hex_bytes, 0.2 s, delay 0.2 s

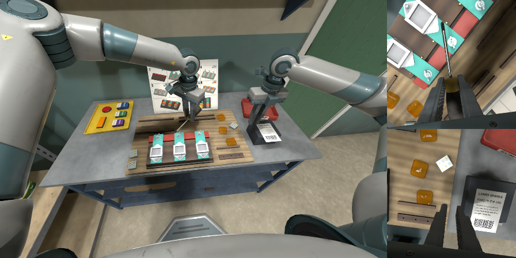R 276 426 415, 0 100 0, 99 0 11, 18. L -19 437 455, 1 100 3, -79 -1 61, 25. Base. Camera 574, 0 76 65, 100 0 0

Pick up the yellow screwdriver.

7FC7FB7FC800800800DB783481272F8B34B58B6FFF800800800
